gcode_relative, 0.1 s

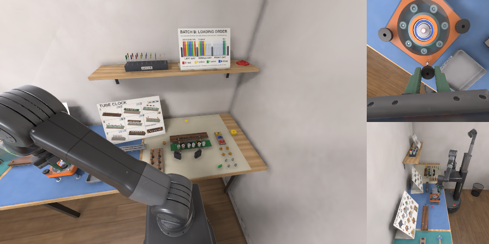R 325 550 135, 0 0 -100, 70 -72 0, 25. Base. Head -9 41. Camera -86 -9 723, 74 -11 -66, -15 -99 0

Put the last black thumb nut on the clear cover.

G91 G1 X0.1 Y0.5 Z-2.2 A0.0 B0.0 C0.0 S0.5
